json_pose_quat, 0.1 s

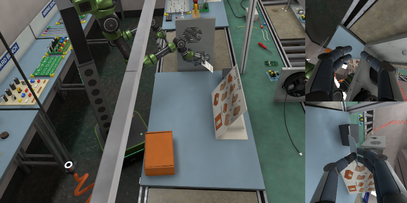R 667 -341 182, 74 -50 -45, 38 -24 89, 0, tips 0 -6 144, 12 7 146, -12 6 146. L 537 54 135, -19 -69 -70, 95 5 -31, 20, tips 0 19 145, 12 -18 146, -12 -18 146. Base. Camera -203 -1691 1342, 23 69 -69, 91 -41 -11
{"right": {"position": [0.667, -0.341, 0.182], "rotation": [0.463, 0.749, 0.406, 0.243], "gripper": 0.000, "thumb": [0.000, -0.006, 0.144], "index": [0.012, 0.007, 0.146], "middle": [-0.012, 0.006, 0.146]}, "left": {"position": [0.537, 0.054, 0.135], "rotation": [0.160, 0.591, 0.708, -0.352], "gripper": 0.020, "thumb": [0.000, 0.019, 0.145], "index": [0.012, -0.018, 0.146], "middle": [-0.012, -0.018, 0.146]}, "base": [0.000, 0.000, 0.000]}

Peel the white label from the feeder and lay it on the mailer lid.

{"right": {"position": [0.606, -0.305, 0.211], "rotation": [0.464, 0.747, 0.410, 0.240], "thumb": [0.000, 0.003, 0.139], "index": [0.012, -0.003, 0.141], "middle": [-0.012, -0.004, 0.142]}, "left": {"position": [0.537, 0.054, 0.140]}}
